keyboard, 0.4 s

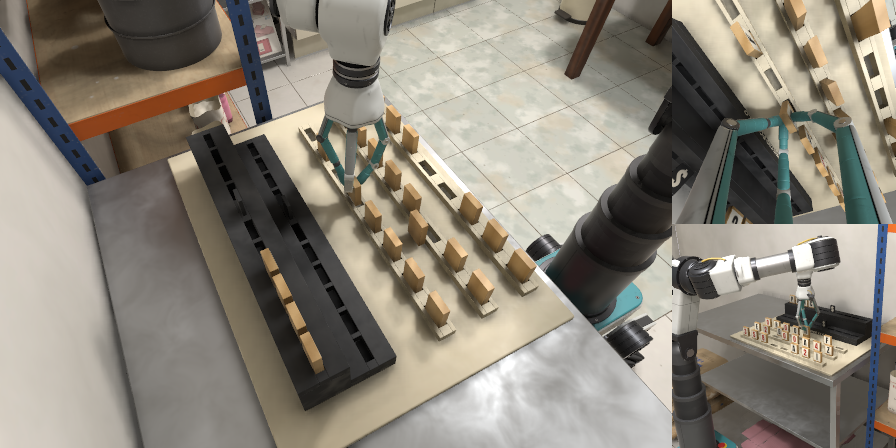R -3 560 486, -6 100 -3, 83 3 -55, 7, tips 0 -5 199, 15 10 199, -6 3 197. Base. Camera 1457, -4 81 58, 100 5 0

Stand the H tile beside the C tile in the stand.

> a46 r51 s52 x7 thumb 0 2 -1 index -2 -1 -1 middle 2 -2 -1
